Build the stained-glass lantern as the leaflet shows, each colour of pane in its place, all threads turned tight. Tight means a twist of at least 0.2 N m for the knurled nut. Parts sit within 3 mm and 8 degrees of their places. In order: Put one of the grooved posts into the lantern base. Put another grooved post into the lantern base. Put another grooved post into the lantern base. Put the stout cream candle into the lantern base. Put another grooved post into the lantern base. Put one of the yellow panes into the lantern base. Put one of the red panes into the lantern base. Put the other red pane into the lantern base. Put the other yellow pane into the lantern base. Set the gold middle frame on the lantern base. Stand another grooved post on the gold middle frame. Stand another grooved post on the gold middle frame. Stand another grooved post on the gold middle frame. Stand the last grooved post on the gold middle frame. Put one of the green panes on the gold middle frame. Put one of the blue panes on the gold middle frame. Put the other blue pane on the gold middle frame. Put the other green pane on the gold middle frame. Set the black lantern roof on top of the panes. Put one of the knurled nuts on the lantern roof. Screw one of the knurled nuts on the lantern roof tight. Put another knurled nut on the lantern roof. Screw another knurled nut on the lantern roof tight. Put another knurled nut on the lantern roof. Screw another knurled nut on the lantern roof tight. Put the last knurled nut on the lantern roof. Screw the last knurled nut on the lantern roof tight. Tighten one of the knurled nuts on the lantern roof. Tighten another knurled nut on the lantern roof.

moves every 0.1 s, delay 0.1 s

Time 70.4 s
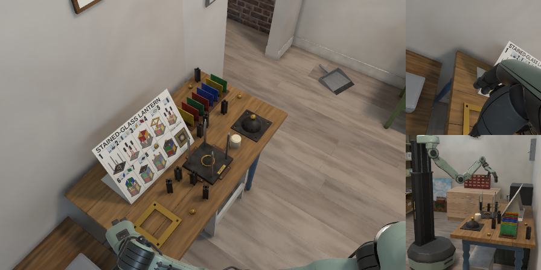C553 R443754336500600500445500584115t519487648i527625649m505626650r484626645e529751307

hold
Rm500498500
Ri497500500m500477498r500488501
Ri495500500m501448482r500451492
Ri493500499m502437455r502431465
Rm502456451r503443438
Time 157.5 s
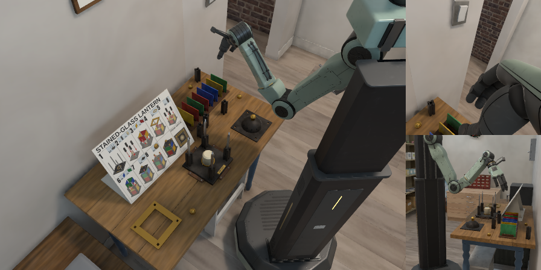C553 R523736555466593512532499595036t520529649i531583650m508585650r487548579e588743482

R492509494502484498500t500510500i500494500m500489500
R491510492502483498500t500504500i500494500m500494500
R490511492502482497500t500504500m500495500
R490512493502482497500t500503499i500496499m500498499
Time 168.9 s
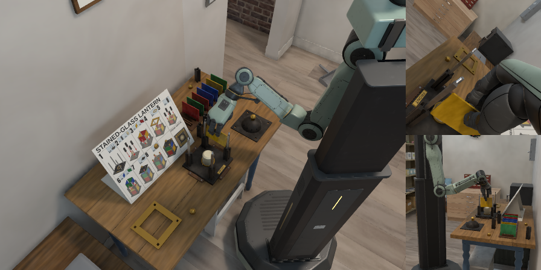C553 R518774471481598498441487420000t519547648i531563650m508564649r487552568e613753462

R500492500
R500492500
R500495500
hold
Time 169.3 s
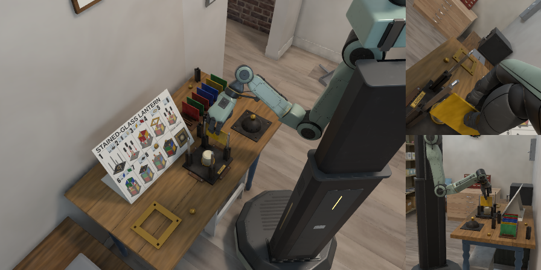C553 R518771471481598498441487420000t519547648i531563650m508565649r487552568e612752463

hold
hold
R501502499499499500500
R501504499
R500505500
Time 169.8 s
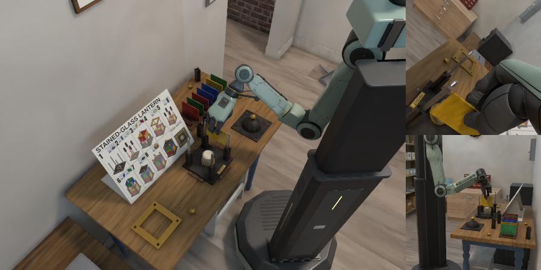C553 R518771471481598497442487420000t519547648i531563650m508565649r487552568e612752463

R500506500500500499500
R500506500
R500505500
R500505500
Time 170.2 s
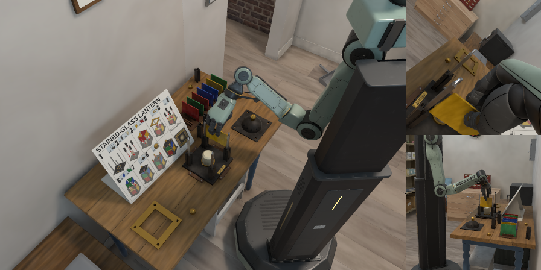C553 R518774470482598497442487420000t519547648i531563650m508565650r487552568e612752463

R501504500
hold
R500500500
hold
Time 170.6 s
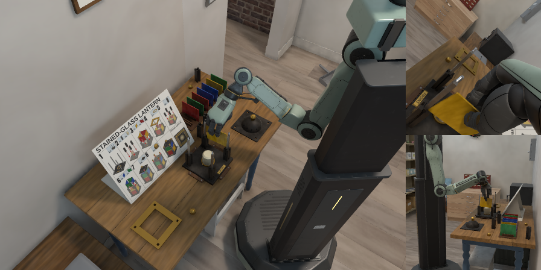C553 R518775471482598497442487420000t519547648i531563650m508565650r487552568e612752463

hold
hold
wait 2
R501496499
R501492499
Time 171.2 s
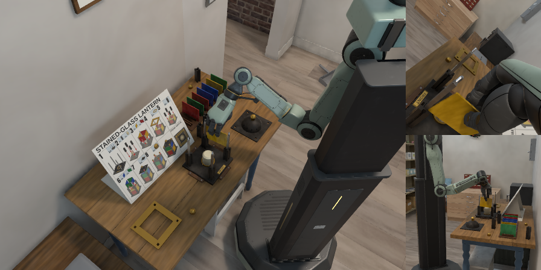C553 R518774471483598497442487420000t519547648i531563650m508565650r487552568e612752463

R500490500
R500491500
R500495500
hold
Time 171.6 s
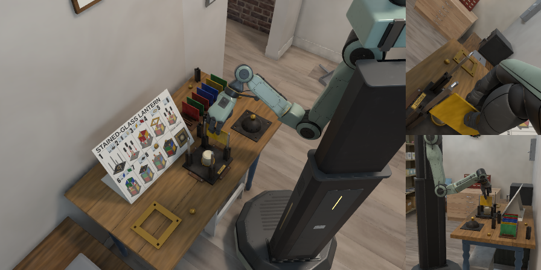C553 R518771470482598497442487420000t519547648i531563650m508565650r487552568e611752463

hold
hold
R501502499501502502500
R502504498502503503500
R502505498502502502500
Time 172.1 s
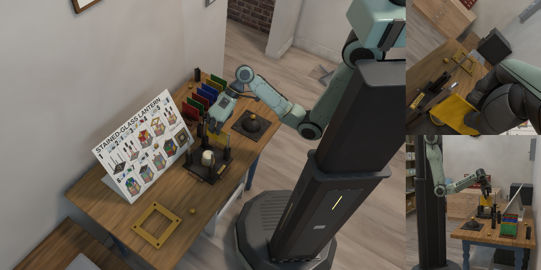C553 R518771470481598498441487421000t519547648i531563650m508565650r487552568e612752462

R501506499501501501500
R500506500
R500505501
R501505500
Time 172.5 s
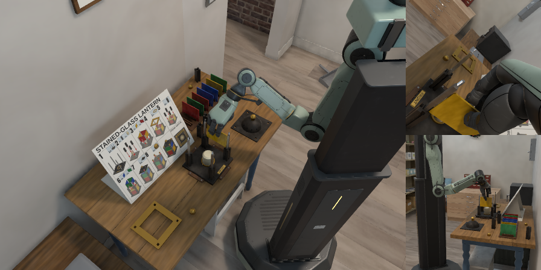C553 R518774470479598500440487421000t519547648i531563650m508565650r487552568e615753461

R501505500
hold
hold
R500501500
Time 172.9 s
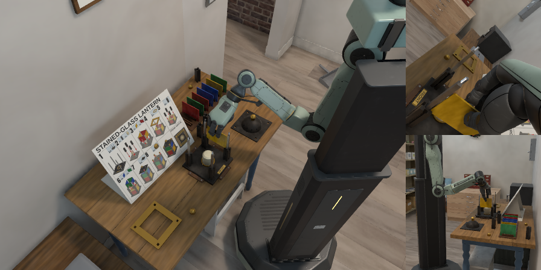C553 R518775470479598500440487421000t519547648i531563650m508565650r487552568e616753460

R500504500
R500509499500501500500
R500516499
R500523499
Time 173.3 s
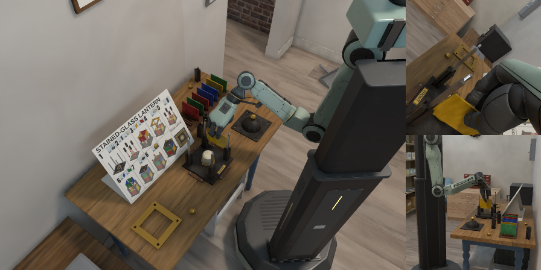C553 R518778470479598500439487422000t519547648i531563650m508565650r487552568e617753460

R499525499501500500500
R500524499
R500522499t504518493m499491495r500500499
R500518499500500499500
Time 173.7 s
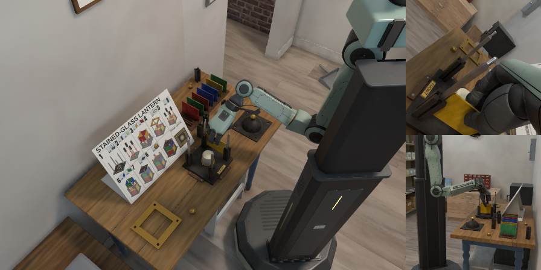C553 R518789470479598501439488422000t519547648i531563650m508565650r487552568e619753459

R501513500
R501508500
hold
hold
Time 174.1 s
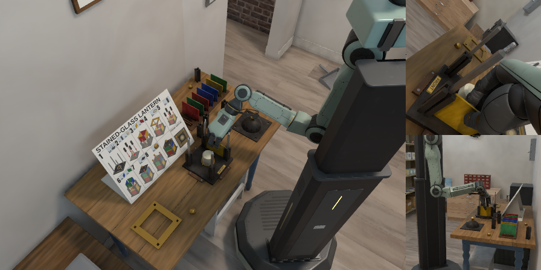C553 R518795470480598500439488422000t519547648i531563650m507565649r487552567e620753458

Rt503514496i498493498m500493497
Rt501505499i499498499m500498499
Rt500499500i500500499m500501500
R500501500i500501500
hold
Rt500499500i500501500m500501500
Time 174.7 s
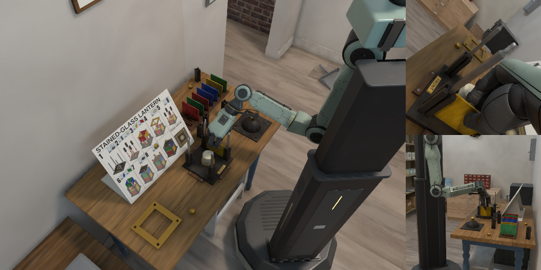C553 R518795469480598500439488422001t519546648i531565650m508566650r487552567e620753458

Rt500497500i500503500m500503500
Rt501493500i500508500m500507500r500498504
Rr500497507
Rt501497500r500497508
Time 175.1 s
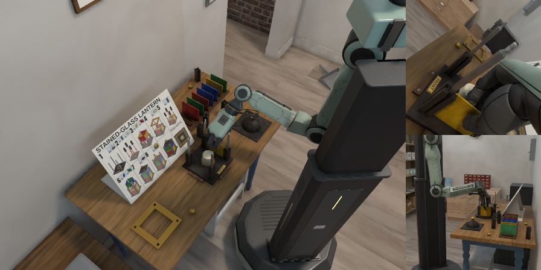C553 R518795469480598501439488422011t519541648i531570650m508571650r487550569e620753458

Rr500499507
Rr500500505
Rr500500503
Rr500500502
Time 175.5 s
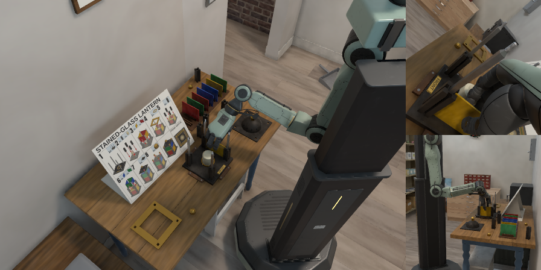C553 R518795469480598501439488422015t520539648i531573650m508573650r487548578e620753458

hold
R500499500i500499500m500498500
R500494500t500501500i500498500m500499500
R500487500t500507499i499496499m500497499r500500498
R500475500501500500500t500501500i500499500m500499500r500500501
R500464499t500503499i500498499m500497499r500500499
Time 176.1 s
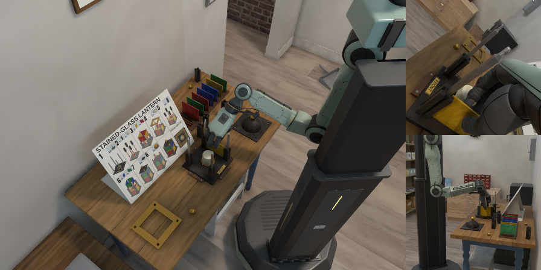C553 R518792470480598501439488422011t520541648i531571650m508572650r487549579e620753458

R500455499t500498501i500501500m500501500r500500501
R500450501500500499500
R498448504500499498500
R495449508
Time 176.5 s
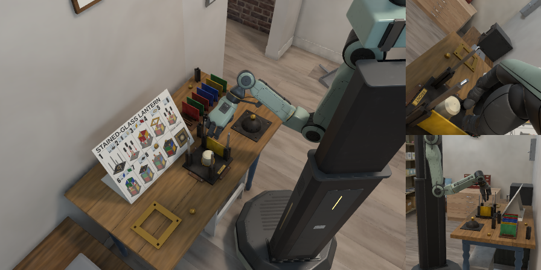C553 R518773469480598502439489422011t520541648i530571649m508571649r487548579e615753461

R489455518500499498500
R483465528501499498500
R477485537
R475505542
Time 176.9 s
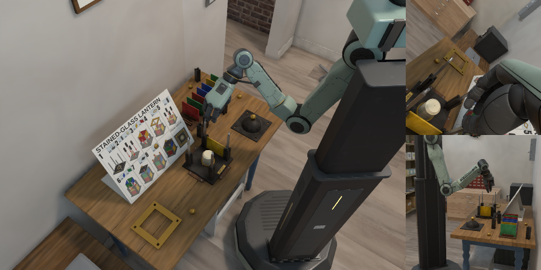C553 R514753477482598503440491421012t520541649i530571650m508572649r487548580e599749470

R476519542501500499500
R477526540501499499500
R478530538
R478532537501500500500
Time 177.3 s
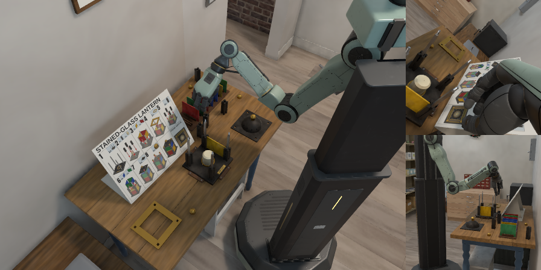C553 R503760495484599502441492420012t520541649i530571650m508572649r487548580e589744479

R478533537502500500500
R479532537502500500500
R481530535
R482528532502500500500
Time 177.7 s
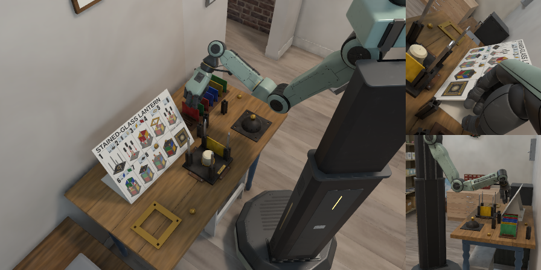C553 R493774512485599503441494419012t520541649i530571650m508572649r487548580e582739488

R484525528
R486521524
R490515517
R494509510
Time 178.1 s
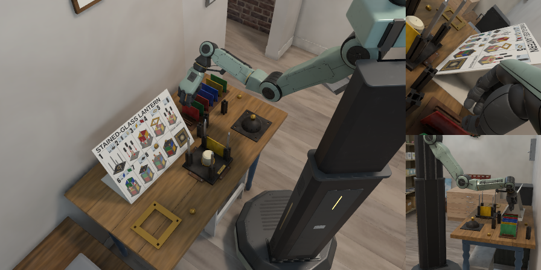C553 R486785524486599504441495419012t520541649i530571650m508572649r487548580e574730496

R497505505
hold
hold
R503505499
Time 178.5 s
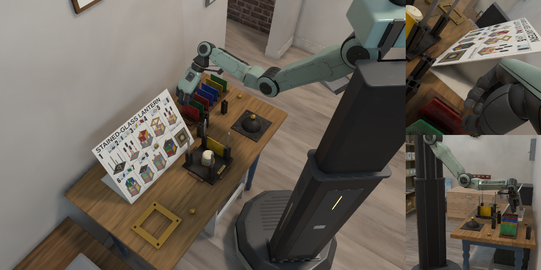C553 R484787527486599504441495419012t520541649i530571650m508572649r487548580e573728499

R506510498
R508516498500499500500
R508519498
R506517498
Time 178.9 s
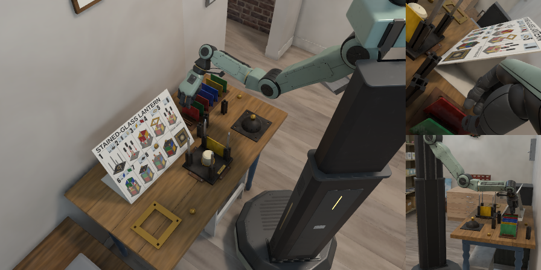C553 R486791527485599504442495419012t520541649i530571650m508572649r487548580e574730498

R502511499
R500505500
hold
hold
